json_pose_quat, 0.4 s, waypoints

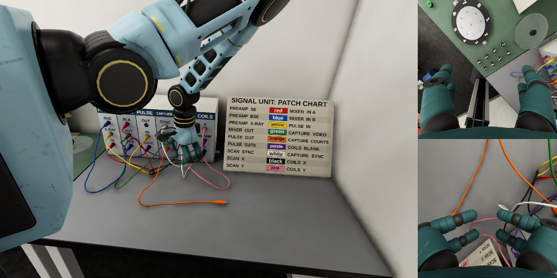R 272 -419 126, 3 1 -100, 99 12 3, 27, tips 19 -22 109, 19 21 109, -19 21 109, -19 -21 109. L 546 106 362, 0 0 -100, 29 -96 0, 112, tips 19 66 131, 19 -66 131, -19 -66 131, -19 66 131. Base. Camera -256 -198 520, 76 -44 -48, -49 -87 3
{"right": {"position": [0.272, -0.419, 0.126], "rotation": [0.006, 0.664, 0.747, 0.013], "gripper": 0.027, "thumb": [0.019, -0.022, 0.109], "index": [0.019, 0.021, 0.109], "middle": [-0.019, 0.021, 0.109], "ring": [-0.019, -0.021, 0.109]}, "left": {"position": [0.546, 0.106, 0.362], "rotation": [0.000, 0.989, 0.148, -0.002], "gripper": 0.112, "thumb": [0.019, 0.066, 0.131], "index": [0.019, -0.066, 0.131], "middle": [-0.019, -0.066, 0.131], "ring": [-0.019, 0.066, 0.131]}, "base": [0.000, 0.000, 0.000]}

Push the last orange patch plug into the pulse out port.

{"right": {"position": [0.187, -0.462, 0.050], "rotation": [-0.006, 0.858, 0.514, 0.014], "thumb": [0.019, -0.022, 0.110], "index": [0.019, 0.022, 0.109]}, "left": {"position": [0.547, 0.106, 0.361]}}
